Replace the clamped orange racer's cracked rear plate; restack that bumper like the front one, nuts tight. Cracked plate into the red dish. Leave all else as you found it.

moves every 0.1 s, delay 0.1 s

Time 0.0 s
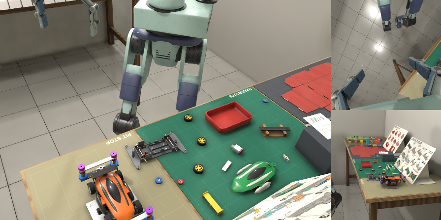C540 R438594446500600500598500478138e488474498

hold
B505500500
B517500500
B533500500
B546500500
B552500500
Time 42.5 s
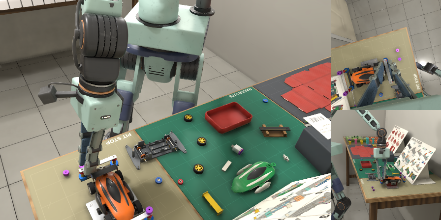C540 R466622352483598490446500584018e471498427

hold
hold
hold
hold
hold
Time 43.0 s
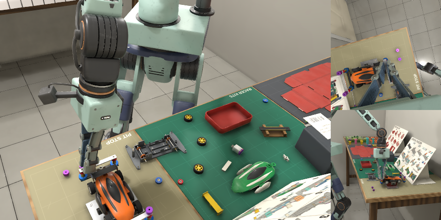C540 R466623352483598490446500584009e471498427

hold
hold
R500494500
R500489500
R500491500
hold
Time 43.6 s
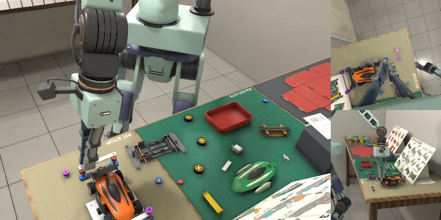C540 R466620352483598489446500584009e471497428

hold
R494500502
R487500504e491501505
R479500506
R473500508
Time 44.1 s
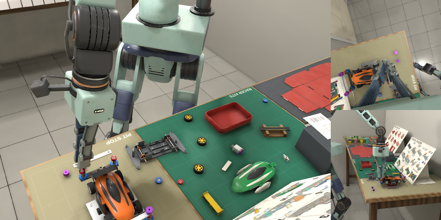C540 R461620353483598490446500584009e468497430

R470500508
R469502509
R476509507
R483517505
R492526502
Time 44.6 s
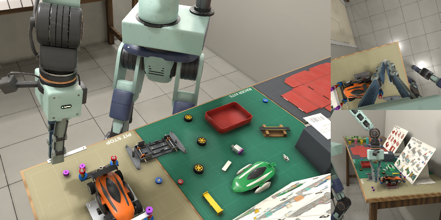C540 R447623356484598490446500584009e461499432

R497532501
R500527500
R501518500
R501511500
R500508500
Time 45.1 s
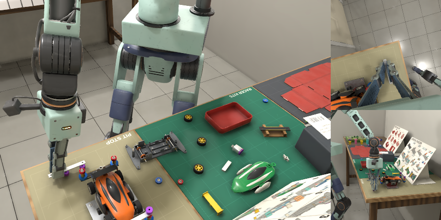C540 R447635356484598490446500584009e460505427

R500504500
R500501500
hold
hold
R500500500500500500510
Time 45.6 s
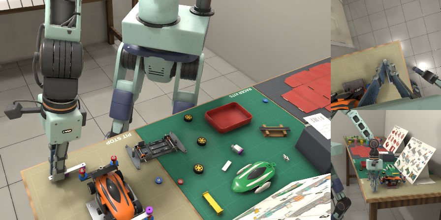C540 R447636356484598489446500584009e460506426

R500500500500500500509
hold
hold
R500498500
R500489500
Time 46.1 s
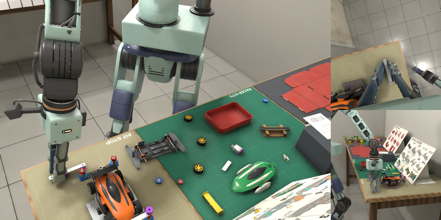C540 R447636356484598489446500584018e460506426

R500477500
R501465500
R503460500
R513467501501500499500
R525480502502500497507
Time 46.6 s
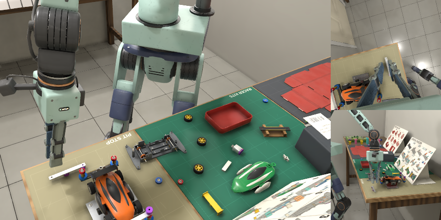C540 R449619357484598490446500584018e462497433

R537492502503500494500
R546498502505500492500
R548500503505500492500
R547501503504500492500
R539504503504500493500
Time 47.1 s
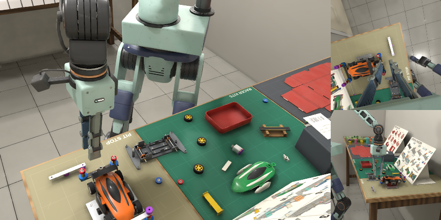C540 R473617359496600497446500584025e466496432

R527510502503500496500
R514516500501500498500
R504519500
R499517501
R499513500
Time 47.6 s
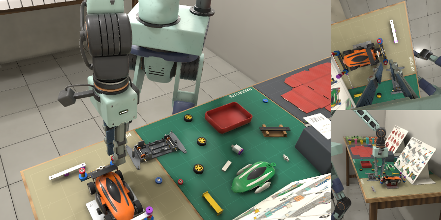C540 R480625360500600500446500584025e466500427

R500509500
R500507500
hold
hold
R500500499500500500475
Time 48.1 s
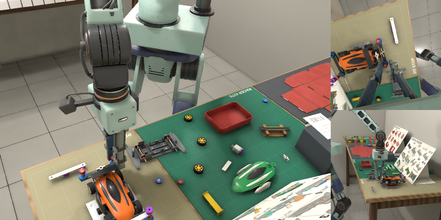C540 R480628360500600500447500584025e466501426

hold
hold
hold
hold
hold
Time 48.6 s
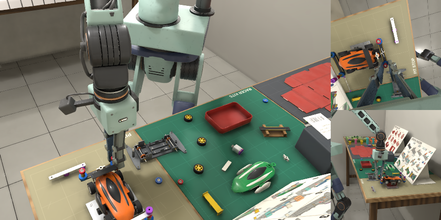C540 R480628360500600500447500584018e466501426

R500491500
R500482500
R500478500
R500482500
R500489500
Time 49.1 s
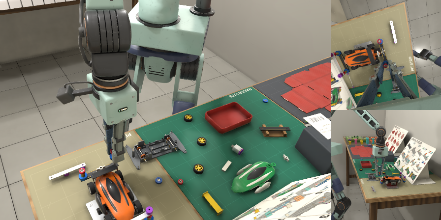C540 R480620360500600500447500585018e467498429

hold
hold
hold
R497500506
R493500513
R488500521
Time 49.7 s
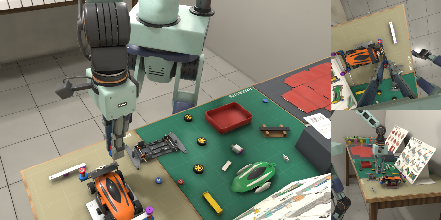C540 R479619362500600500446500584018e466496432

R485502526
R487509522
R490517517
R495529509
R498537503
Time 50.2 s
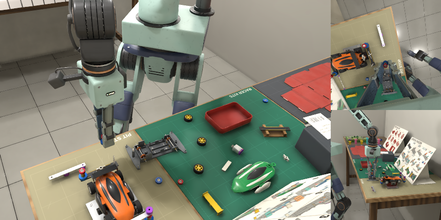C540 R472624372500600500447500585018e463495435

R500533500
R500522499
R500514500
R500510500
R500505500
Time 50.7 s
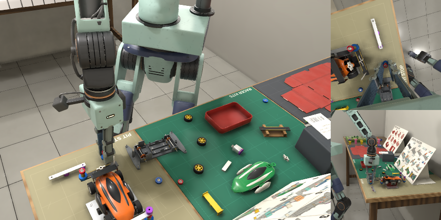C540 R472638372500600500447500584018e462501429

hold
hold
R500501500500500500510
R500501500500500500507
hold
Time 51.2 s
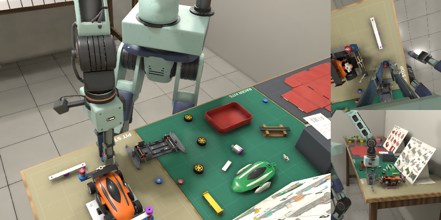C540 R472639372500600500446500584027e462502428

hold
R500496501
R500487501
R500475500
R500465499
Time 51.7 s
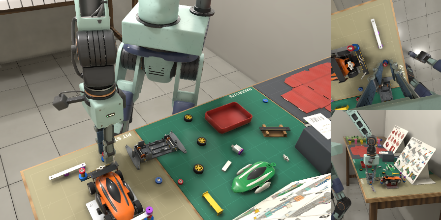C540 R472633372500600500447500585025e462499431

R499461498
R497463495
R494474486
R488488474
R484497465
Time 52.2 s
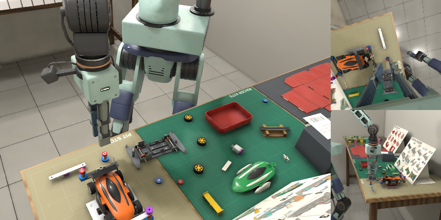C540 R469617366500600500446500584025e463495436

R482500462
R483502465
R487506472
R492512483
R497518493
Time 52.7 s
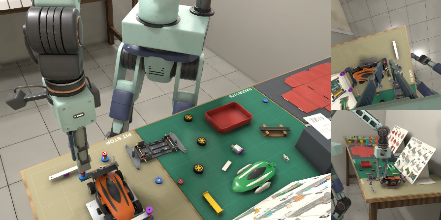C540 R463620349500600501446500584025e460506425

R499519498
R500515500
R500510500
R500508501
R500506500
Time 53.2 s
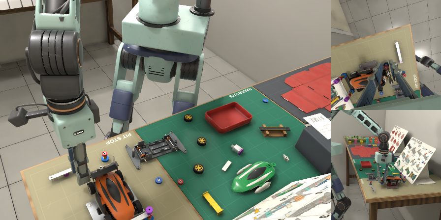C540 R462627349500600500446500584025e459510423

hold
R501501500
R501501500500500500475
hold
hold
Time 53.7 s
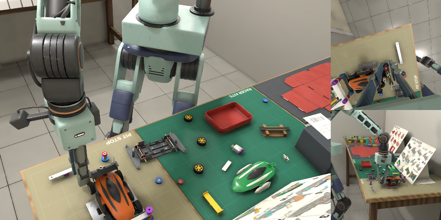C540 R462628349500600500446500584019e459510423

hold
hold
hold
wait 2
R500491500
R500482500
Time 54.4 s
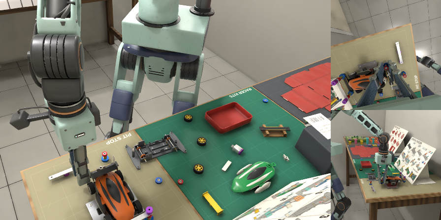C540 R462628349500600500446500584018e459509423

R500478500
R500481500
R499488500
hold
hold
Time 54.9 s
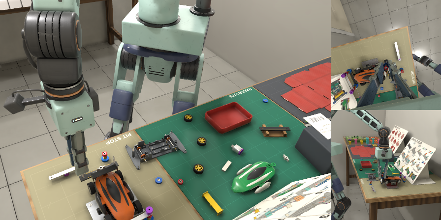C540 R462619349500600500446500584018e460506426

hold
R502500509
R504500519
R506500530
R507501537e499480522
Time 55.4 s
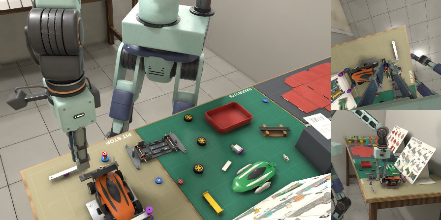C540 R463619355500600500446500584018e460501430

R506508534
R504517525
R502531512
R501538504
R500533501
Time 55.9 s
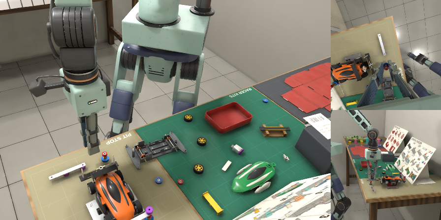C540 R465627368500600500447500584018e459499433

R501522500
R500514500
R500510499
R500505500
hold
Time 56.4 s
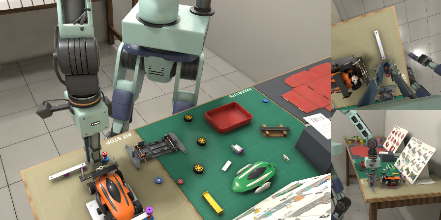C540 R465639368500600500446500584018e458505428

hold
R500501500500500500510
R500501500500500500507
hold
hold
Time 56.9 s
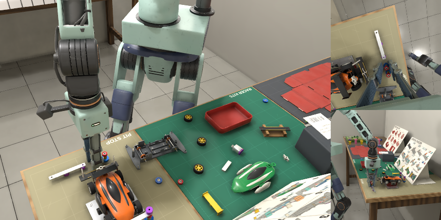C540 R465639368500600500446500584025e458505428

R500495500
R500486500
R500473500
R500460501
R499457497
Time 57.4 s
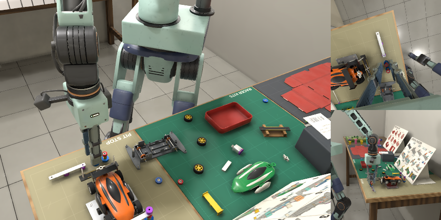C540 R465630368500600500446500584025e458502431

R498465490
R495479478501500500497
R492491464
R491501460
R493507468
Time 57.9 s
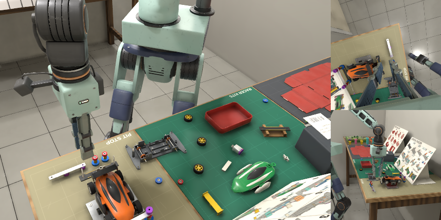C540 R463618354500600501446499584025e459503429

R495512479
R498519490
R500522497
R500518500
R500513501
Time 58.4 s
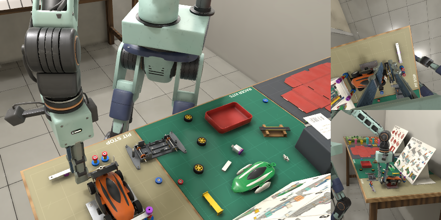C540 R462626348500600501446499584022e459510423

R500510500
R500506500
R500503500
hold
hold
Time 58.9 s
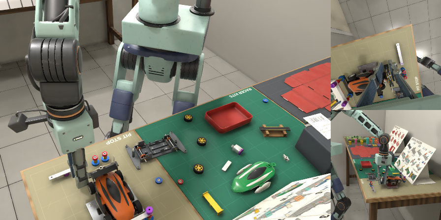C540 R462630349500600500446500584022e458511422

R500500500500500500478
hold
hold
hold
hold
hold
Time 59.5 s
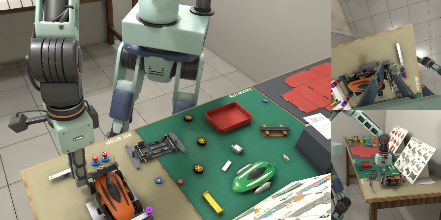C540 R462630348500600500446500584015e458511422

hold
hold
R500495500
R500489500
R500484500
R500482499
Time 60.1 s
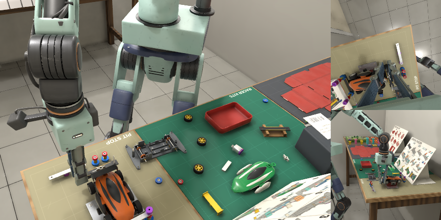C540 R462627349500600500446500584015e459510423

R500484500
R500488500
R500493500
hold
hold
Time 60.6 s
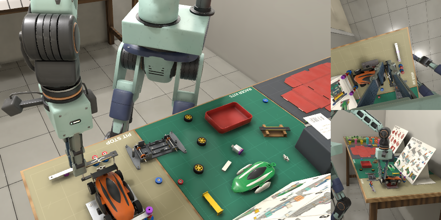C540 R462620348500600500446500584015e459507425

R502491501
R506483504
R517484511
R529492519
R539497524500501500500
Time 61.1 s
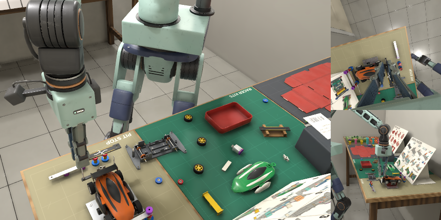C540 R466615352500600500446500584015e463500429

R542499527
R544500528
R543500527
R544500528
R543500528
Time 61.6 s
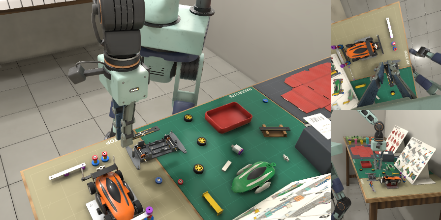C540 R489614368499600499447500585015e473489436

R543500528501501499500
R544500528
R543500527
R543500527
R544500528
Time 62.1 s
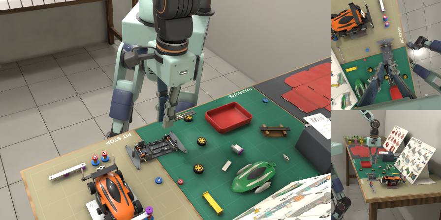C540 R509614383499600500448500585015e482484440

R543500527500501499500
R542500527
R543500528
R544500528
R542501526
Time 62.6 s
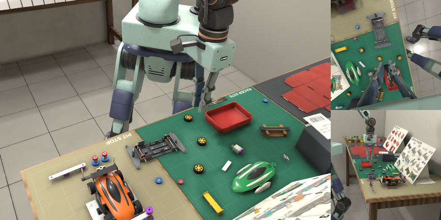C540 R532614399500600500449500586015e494479445

R534506522
R526512517
R514513509
R504510503
R500507500
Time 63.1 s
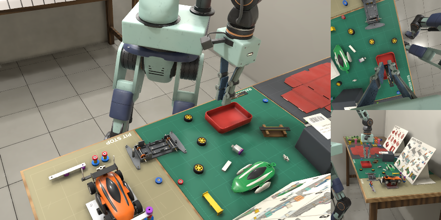C540 R548619410500600500449500586015e503480442

R500505500
R500502499
hold
hold
hold
R499510500
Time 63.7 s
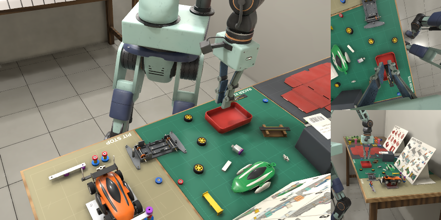C540 R548620410500600500449500586015e503481441

R499521499
R500529499
R500530499
R499526499
R499519500
